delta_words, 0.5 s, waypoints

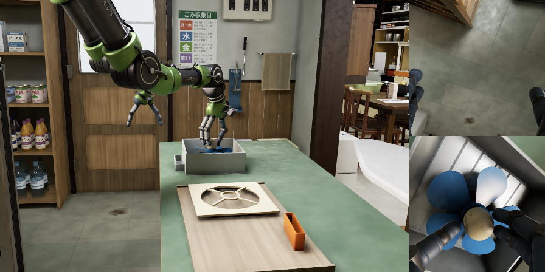R 34 338 1302, -13 98 -14, -69 -19 -70, 39, tips 0 -29 145, 12 27 147, -12 27 147. L -269 360 1703, 0 100 0, -93 0 -37, 126, tips 0 75 145, 12 -74 147, -12 -74 147. Base. Camera 427, 0 24 97, 100 -2 0

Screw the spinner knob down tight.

R right 0 cw 1 close 10t500504500i500495500m500494500 L up 1 near 1 tipaway 0 B500500500
